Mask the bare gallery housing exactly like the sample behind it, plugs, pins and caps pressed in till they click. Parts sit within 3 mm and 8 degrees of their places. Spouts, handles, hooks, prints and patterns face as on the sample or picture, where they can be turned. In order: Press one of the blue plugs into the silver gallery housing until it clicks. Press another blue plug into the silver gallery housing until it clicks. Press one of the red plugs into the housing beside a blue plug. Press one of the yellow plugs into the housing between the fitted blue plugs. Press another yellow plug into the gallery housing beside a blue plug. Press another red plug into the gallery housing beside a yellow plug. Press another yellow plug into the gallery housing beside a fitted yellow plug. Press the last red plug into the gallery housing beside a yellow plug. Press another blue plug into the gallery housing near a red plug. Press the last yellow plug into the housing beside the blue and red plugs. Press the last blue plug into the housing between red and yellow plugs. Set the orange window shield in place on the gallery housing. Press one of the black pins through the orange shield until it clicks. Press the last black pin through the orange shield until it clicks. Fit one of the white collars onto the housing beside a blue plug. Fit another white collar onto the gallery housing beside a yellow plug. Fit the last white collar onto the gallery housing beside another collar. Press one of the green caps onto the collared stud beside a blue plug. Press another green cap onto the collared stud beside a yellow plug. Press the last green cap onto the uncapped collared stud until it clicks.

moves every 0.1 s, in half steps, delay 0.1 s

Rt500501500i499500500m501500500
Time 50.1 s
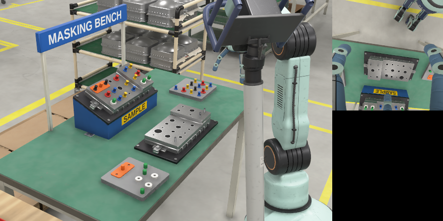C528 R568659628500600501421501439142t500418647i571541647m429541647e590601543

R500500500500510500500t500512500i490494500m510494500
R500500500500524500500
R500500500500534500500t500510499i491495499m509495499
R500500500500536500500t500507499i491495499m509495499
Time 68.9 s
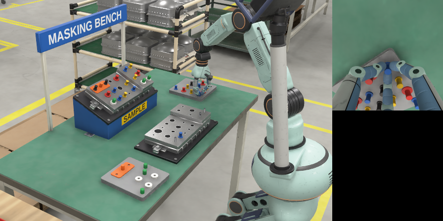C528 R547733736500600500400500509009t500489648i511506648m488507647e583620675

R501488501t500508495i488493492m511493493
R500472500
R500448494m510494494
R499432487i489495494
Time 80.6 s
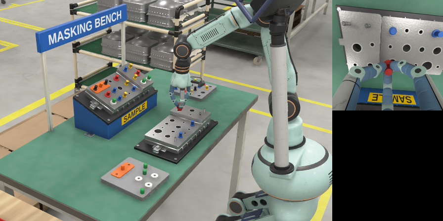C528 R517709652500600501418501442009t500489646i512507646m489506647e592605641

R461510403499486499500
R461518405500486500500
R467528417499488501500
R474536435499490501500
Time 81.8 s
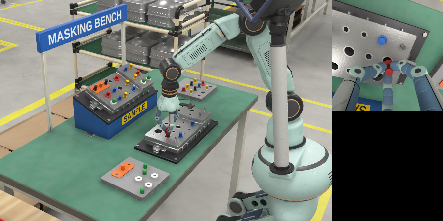C528 R504719620500600500429500429009t500489646i512507646m489506646e577611635

R501508507500500506500t500515492i478489486m522489486
R501508504t500515492
R500508500
R500514500
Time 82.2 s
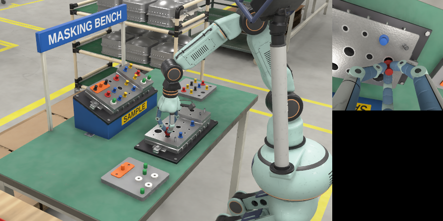C528 R505721621498600500429498429008t500490646i512507646m490506646e577611635

R500520500
R500522500
R500522500
R500528500
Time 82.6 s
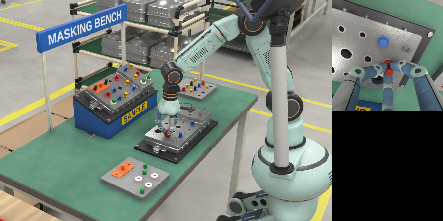C528 R505724621498600500429498429008t500490646i512507646m490506646e576612635

R500532500i479489487m521488486
R500532500
R500524500
R500518500
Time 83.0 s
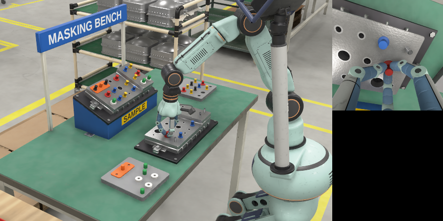C528 R505725621497600500429498429007t500490645i512506646m490506646e575612635

R500510500
R500502500
R500496500
R500496500
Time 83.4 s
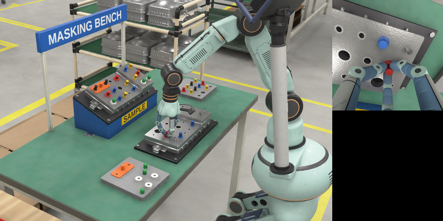C528 R505725621498600500429499429008t500490646i512506646m490506646e575612635

R500496500t500511495i485492492m515491491
Rt500512493i483491490m517490489
Rt500514492i481490488m519489487
Rt500511494i484491491m516491490
R500498500t500504498i494497497m505497497
R500500500t500499500i501501500m499501500
Rt500497500i503502500m497502500
R500498500t500495500i504502500m496502500
R500488500t500492500i506504500m494503500
R500474500i503502500m496502500
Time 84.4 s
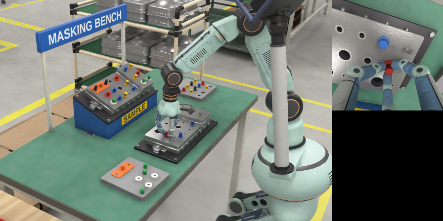C528 R505724621498600500429498429017t500485646i516508646m486508647e576612635

R503464508i500501500
R506462520500502500500t500498500i500501500m498501500
R513468547500508500500
R520476573500512500500
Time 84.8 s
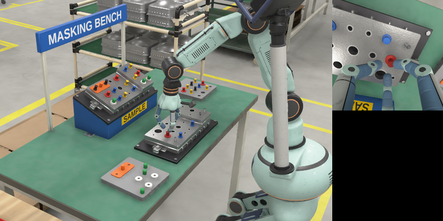C528 R505718623498600500429498430025t500480646i518510646m483510647e580610636

R524484592499516499500
R527490600500518497500
R527496600501520499500
R526498602501522499500
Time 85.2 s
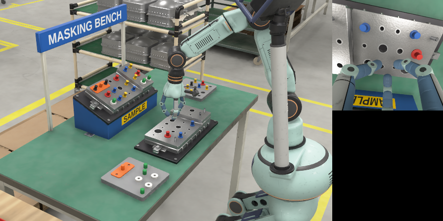C528 R511714642498600499421498438026t500479646i518511647m482510647e586607640

R526498602501524499500
R527500603501524499500
R527500600501524499500
R526500602503524500500
